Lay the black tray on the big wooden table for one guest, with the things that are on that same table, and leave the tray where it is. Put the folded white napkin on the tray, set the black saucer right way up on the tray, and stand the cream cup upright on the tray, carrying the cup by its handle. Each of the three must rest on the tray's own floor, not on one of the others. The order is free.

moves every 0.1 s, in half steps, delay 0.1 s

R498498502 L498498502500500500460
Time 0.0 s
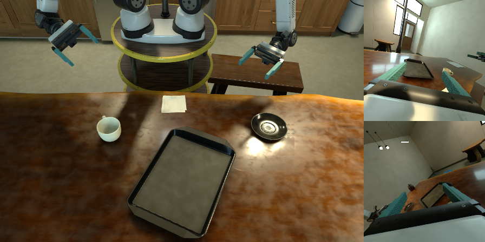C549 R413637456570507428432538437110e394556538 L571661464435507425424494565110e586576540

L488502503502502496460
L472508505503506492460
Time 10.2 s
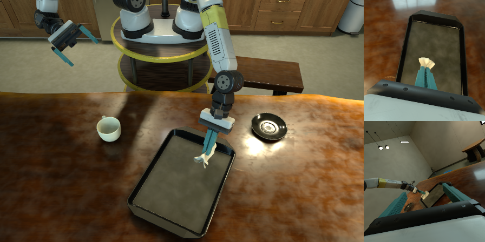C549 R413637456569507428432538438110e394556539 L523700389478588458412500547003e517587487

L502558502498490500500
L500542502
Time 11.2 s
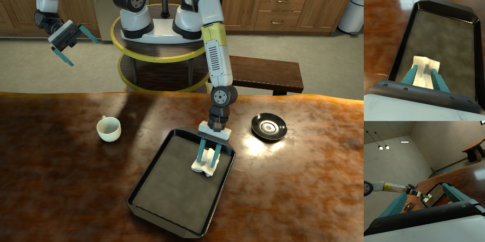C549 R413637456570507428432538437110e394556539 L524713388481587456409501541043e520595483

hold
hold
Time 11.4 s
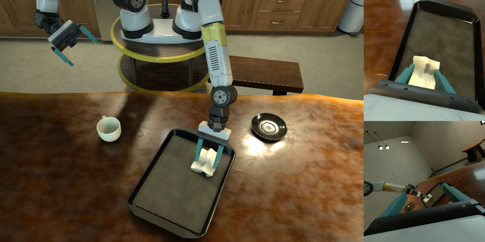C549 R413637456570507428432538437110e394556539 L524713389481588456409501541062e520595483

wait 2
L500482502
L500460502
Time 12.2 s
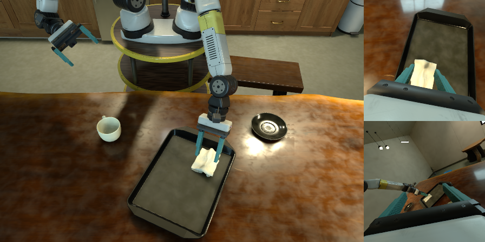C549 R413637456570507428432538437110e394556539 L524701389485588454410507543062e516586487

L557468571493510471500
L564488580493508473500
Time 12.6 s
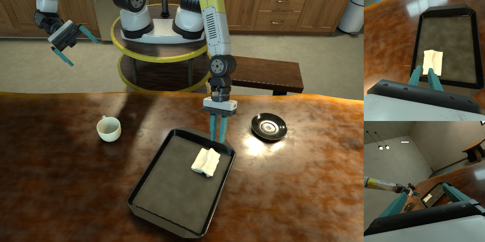C549 R413637456570507429432538437110e394556538 L535693403501586449417529548024e519572498

L567500588493508473500
L567498588493510473500
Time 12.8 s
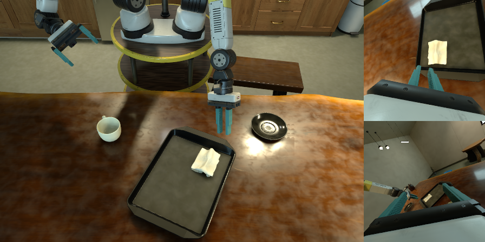C549 R413637456570507429432538437110e394556538 L543693412508584447422539549024e528567504

L565498584493510473500
L565498582493508475500
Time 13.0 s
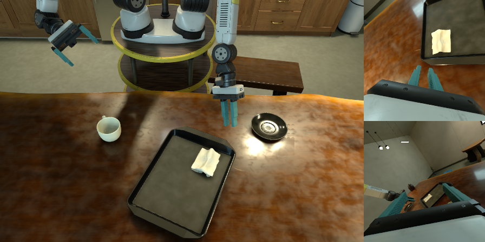C549 R413637456570507429432538437110e394556538 L550693421515581444429548551024e540565510

L565498584493508475500
L565496584493508473500
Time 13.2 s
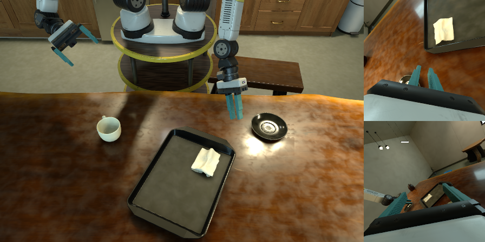C549 R413637456570507429432538437110e394556538 L557693430521578441436556552024e547563515

L563496584493508473500
L565498584491508473500
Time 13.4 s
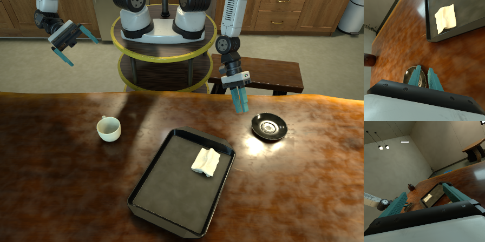C549 R413637456570507429432538437110e394556538 L564692439527574438444564552024e551562519

L566506580491510471500
L561516570493510471500
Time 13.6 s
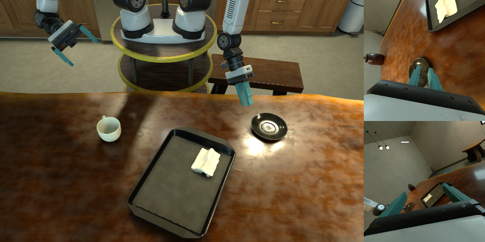C549 R413637456570507429432538437110e394556538 L571692448532569435452571551024e555562522

L542536540493508475500
L525550512494506481500
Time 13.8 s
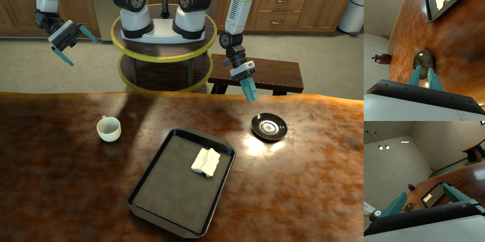C549 R413637456570507429432538437110e394556538 L578694456537563432463577551024e560565522

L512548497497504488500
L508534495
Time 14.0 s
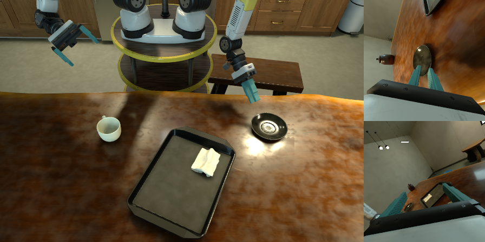C549 R413637456570507428432538437110e394556538 L580699457540558429470581550024e564573516

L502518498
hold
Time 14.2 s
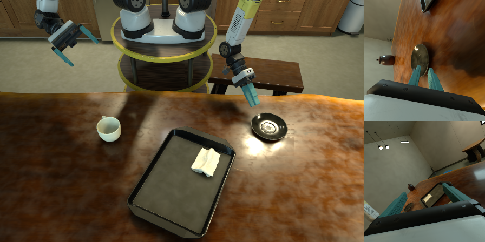C549 R413637455570507429432538437110e394556538 L581703456540557429472582550024e566577513

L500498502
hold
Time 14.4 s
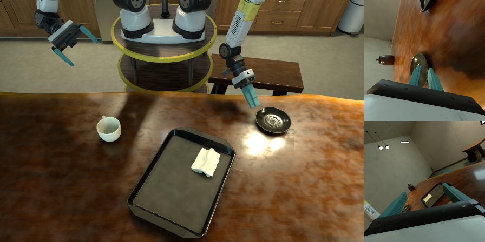C549 R413637456570507428432538437110e394556538 L581704456541557429472582550024e567578512

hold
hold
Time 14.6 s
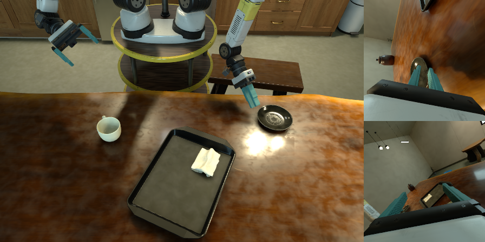C549 R413637456570507428432538437110e394556538 L581704456541557429472582550024e567578512

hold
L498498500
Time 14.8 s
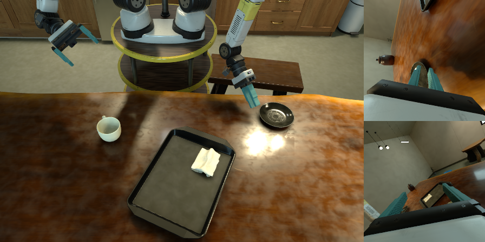C549 R413637456570507428432538437110e394556538 L581704456541557429472582550024e567578512

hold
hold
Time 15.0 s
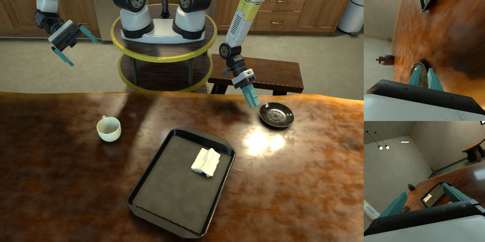C549 R413637456570507428432538437110e394556538 L581704456541557429472582550024e567578512

hold
L509496513500502500500
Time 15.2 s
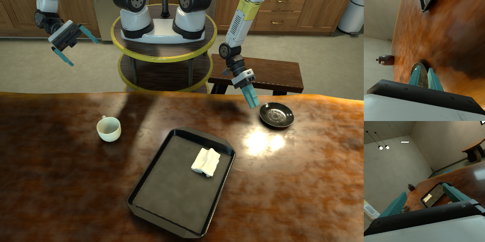C549 R413637456570507428432538437110e394556538 L581704456541557429472582550024e567578512

L521494526500504500500
L537494545500508500500
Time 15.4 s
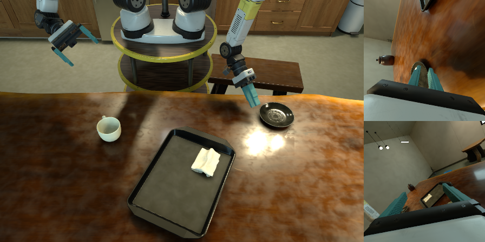C549 R413637456570507429432538437110e394556538 L582704458540557429472582550024e567578513

L546496556500512500500
L548498561498512500500
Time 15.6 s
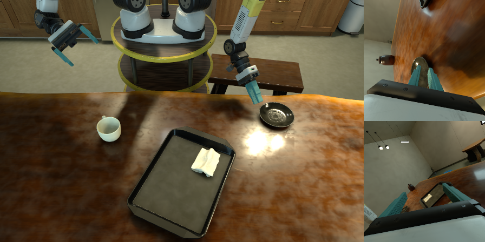C549 R413637456570507429432538437110e394556538 L587703463537557427474582551024e570577517

L546502560500512500500
L535504545500510500500
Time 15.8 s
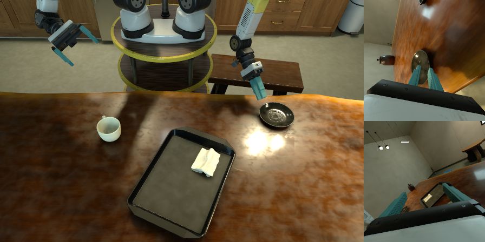C549 R413637456570507429432538437110e394556538 L592703469534557425476582552024e575577523

L523504530500506500500
L510504515
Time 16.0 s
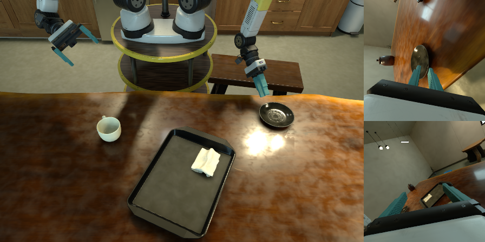C549 R413637456570507428432538437110e394556538 L595704474532557424478582553024e579577528

hold
hold
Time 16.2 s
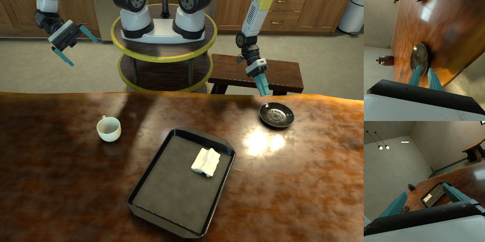C549 R413637456570507429432538437110e394556538 L596704475531557424479582553024e580577529

hold
L501510492
L504524483
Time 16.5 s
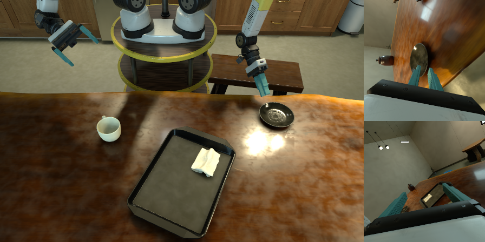C549 R413637456570507429432538437110e394556538 L596704475531557424479582553024e581577529

L508528477
L508524475
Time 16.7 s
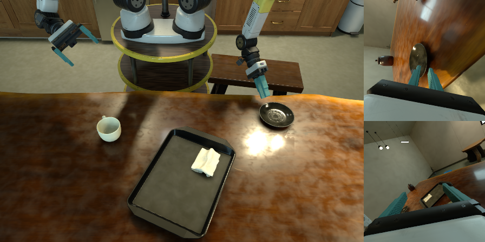C549 R413637456570507428432538437110e394556538 L597707473531557424479582553024e582580527

L508516475
L508506475
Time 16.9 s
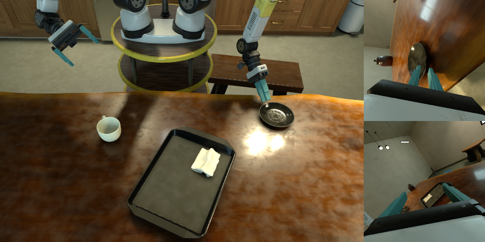C549 R413637456570507428432538437110e394556538 L598710470531557424479582553024e583583525

L508502477
L508500481e493504487
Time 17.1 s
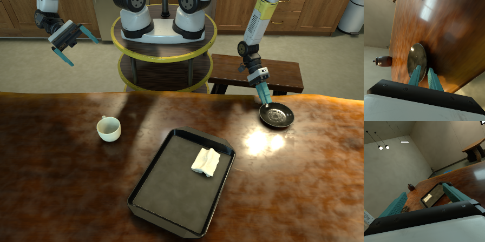C549 R413637456570507428432538437110e394556538 L599711467531557424479582553024e582584523

L505500491e495502490
Le498502496
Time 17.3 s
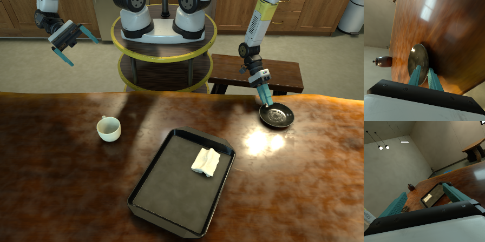C549 R413637456570507428432538437110e394556538 L599711465531557424478582553024e582584522

hold
L500498500500500500476
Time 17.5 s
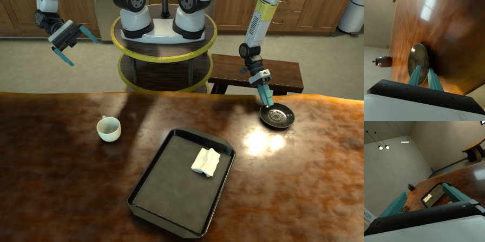C549 R413637456570507428432538437110e394556538 L600711464531557424479582553024e582584522

hold
hold
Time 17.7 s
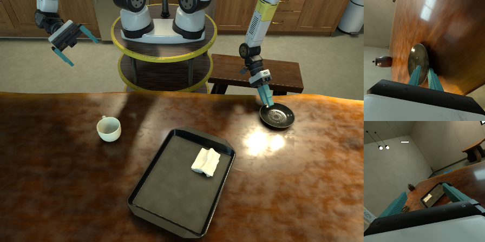C549 R413637456570507428432538437110e394556538 L600711464531558424479582553024e582584522

hold
hold
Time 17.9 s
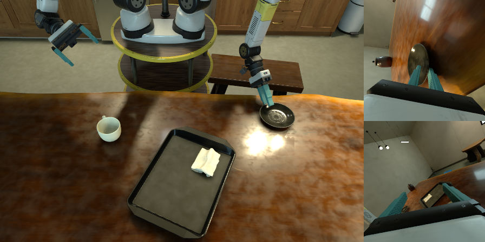C549 R413637456570507428432538437110e394556538 L600711464531558424479582553023e581584522

hold
hold
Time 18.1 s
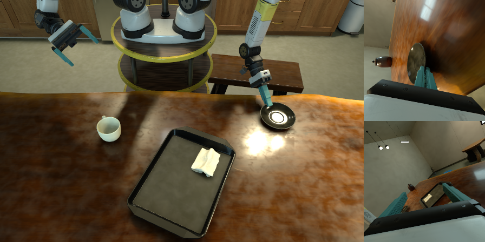C549 R413637456570507428432538437110e394556538 L600711464531558425478582554004e581584522

hold
L500494502
L500482502
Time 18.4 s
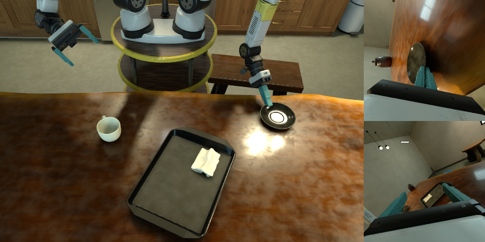C549 R413637456570507428432538437110e394556538 L600711464531558425478582554004e581584522

L498464502
L496446500
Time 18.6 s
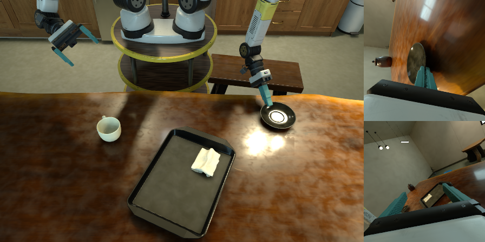C549 R413637456570507428432538437110e394556538 L600710464531558425478581554004e581583523

L494438499
L494446499
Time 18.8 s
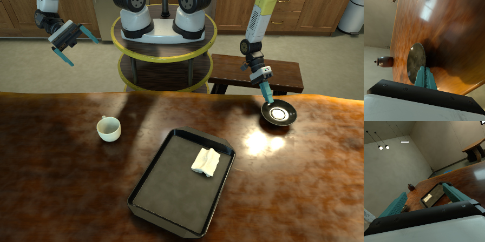C549 R413637456570507428432538437110e394556538 L599705464531558425478581554004e578577525

L496460498
L498478498
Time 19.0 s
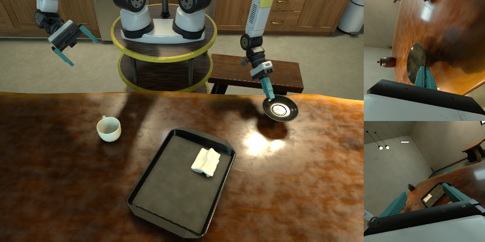C549 R413637456570507428432538437110e394556538 L599699464531558425478581554004e575572528

hold
L500498502496500500500
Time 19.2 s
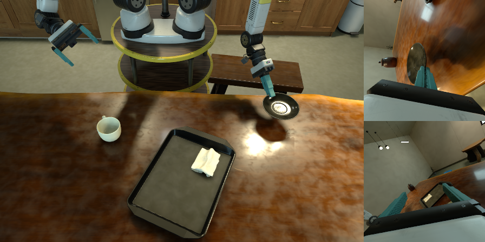C549 R413637456570507428432538437110e394556538 L599696463531558425478581554004e573570529

hold
L500498502
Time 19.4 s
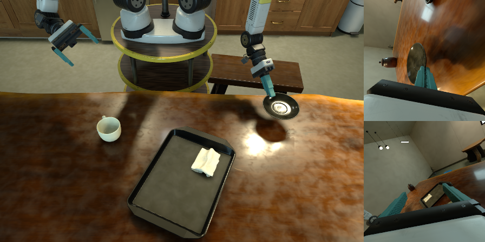C549 R413637456570507428432538437110e394556538 L599696463531558424478582553004e574570530

L498498498
L487498489500502498500
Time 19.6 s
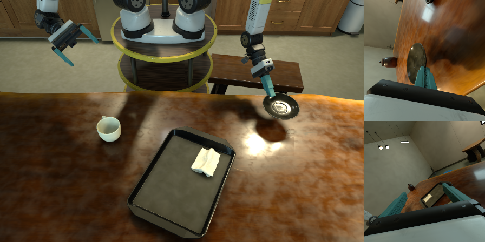C549 R413637456570507428432538437110e394556538 L599696463531557424478582553004e574570530

L472496477500504498500
L452496459498506500500
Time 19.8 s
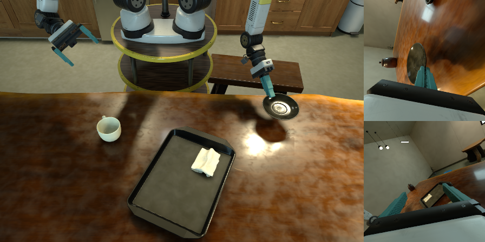C549 R413637456570507428432538437110e394556538 L598696462531557424479582553004e573570529

L436496444498508500500
L425498435498510498500
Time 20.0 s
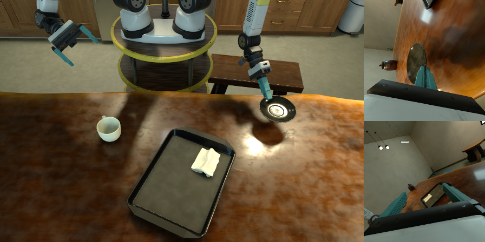C549 R413637456569507428432538438110e394556538 L593696458529557423480582554004e571570526

L421498432498510500500
L421498432498510500500
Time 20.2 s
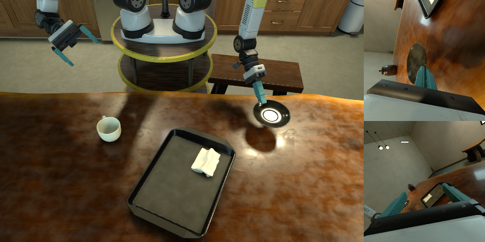C549 R413637456569507428432538438110e394556538 L585696450527557422482582554004e568571522

L420496430498512500500e455506454
L418496430500512500500e453506455
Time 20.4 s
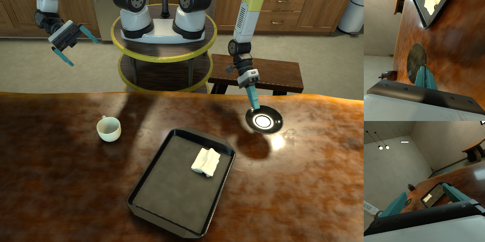C549 R413637456569507428432538438110e394556538 L576696443524557421484582555004e564572517

L421496432500510498500
L421496432498510500500
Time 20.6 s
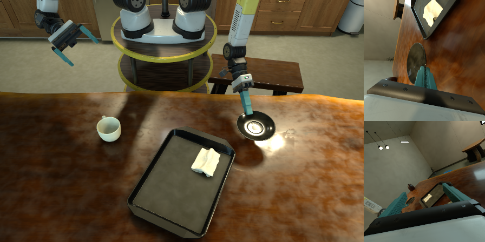C549 R413637456569507428432538438110e394556538 L567696435520558421486582556004e559572512

L421496432498510500500
L421498432498510500500
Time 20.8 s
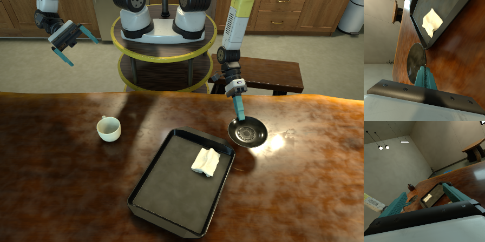C549 R413637456569507428432538438110e394556538 L558696427517557420488582556004e554573508

L419496432498510500500
L421496432498510500500
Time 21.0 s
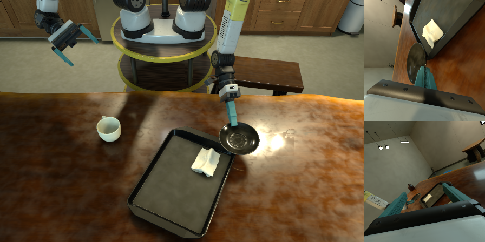C549 R413637456569507428432538438110e394556538 L550696419514557419490582557004e550574504

L421496432498510500500
L421498432498510500500
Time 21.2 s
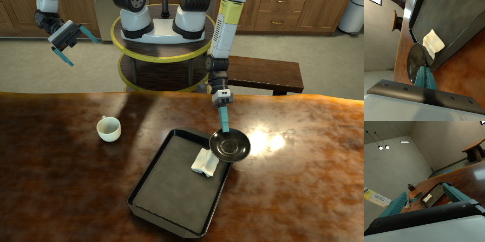C549 R413637456569507428432538438110e394556539 L541696411511557419492582557004e545576501

L420496430498510500500
L421496432498510500500
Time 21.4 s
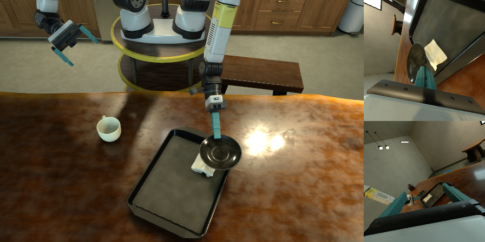C549 R413637456569507428432538438110e394556539 L532696403508558419494582557004e540578497

L421494432498510500500
L421494432498512500500
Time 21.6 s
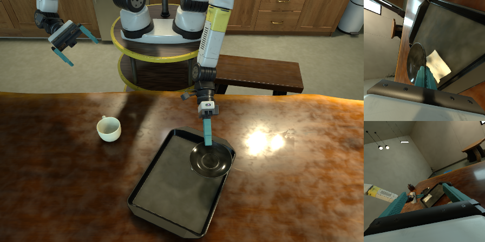C549 R413637456569507428432538438110e394556539 L523696396505558418497582558004e535581494

L421498432498512500500
L423504433498510500500
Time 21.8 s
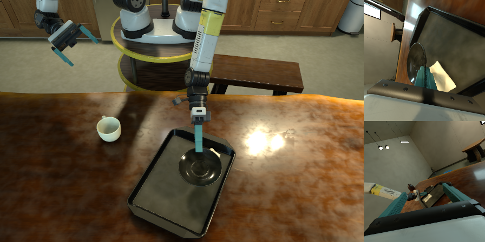C549 R413637456569507428432538438110e394556539 L514696388502558418499582558004e530583491

L427514437498510500500
L447536455496510498500
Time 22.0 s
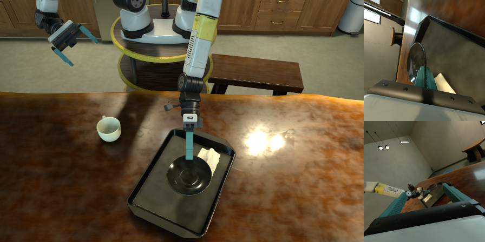C549 R413637456569507428432538438110e394556539 L506697380498558418501582558004e525587487

L471554475496508500500
L491550491498506500500
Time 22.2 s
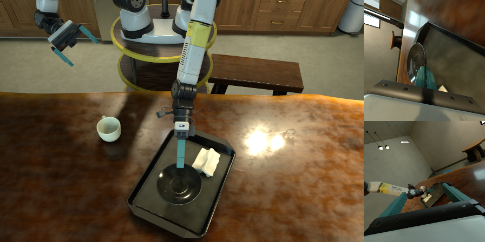C549 R413637456569507428432538438110e394556539 L499700374496557418504582557004e521593484

L500534498
L502522502
